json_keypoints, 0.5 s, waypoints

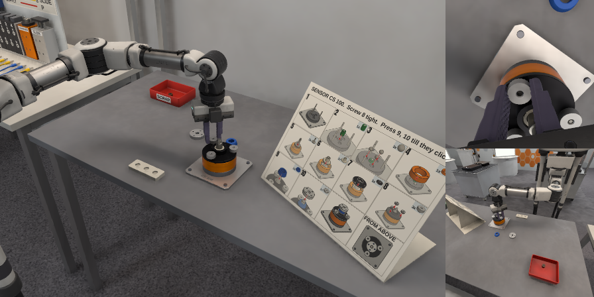R 692 -367 85, 0 0 -100, 73 -68 0, 23. Base. Camera -76 -910 693, 69 46 -57, 55 -83 0
{"arm": {"points": [692.1, -366.7, 205.4, 676.3, -352.5, 85.3, 708.0, -381.8, 85.4]}, "base": [0.0, 0.0, 0.000]}

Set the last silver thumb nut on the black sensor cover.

{"arm": {"points": [695.8, -365.0, 203.5, 680.2, -340.8, 83.4, 711.3, -389.9, 83.5]}, "base": [0.0, -0.1, 0.000]}
